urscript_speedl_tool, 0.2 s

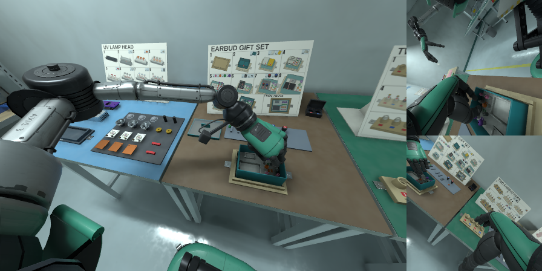R 471 190 -41, 0 100 0, 15 0 99, 96, tips 15 -12 123, 21 106 124, 4 106 125, -13 107 122, -28 104 102. L 161 345 217, 38 92 9, -58 16 80, 4, tips 15 -33 124, 16 -61 125, 6 -44 74, -10 -40 66, -21 -39 60. Base. Camera 425, -5 72 69, 100 8 0

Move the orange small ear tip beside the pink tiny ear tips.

speedl(in_tool([0.000, 0.000, 0.000, 0.00, 0.00, 0.00]), a=5) # right
rq_move(0) # right
set_thumb([0.000, 0.000, 0.000]) # right
set_index([0.000, 0.000, 0.000]) # right
set_middle([0.000, 0.000, 0.000]) # right
set_ring([0.000, 0.000, 0.000]) # right
set_little([0.000, 0.000, 0.000]) # right
speedl(in_tool([0.014, 0.006, 0.050, 0.00, 0.00, 0.00]), a=5) # left
rq_move(244) # left
set_thumb([0.000, 0.000, 0.000]) # left
set_index([0.000, 0.000, 0.000]) # left
set_middle([0.000, 0.000, 0.000]) # left
set_ring([0.000, 0.000, 0.000]) # left
set_little([0.000, 0.000, 0.000]) # left
set_base([0.000, 0.000, 0.00])
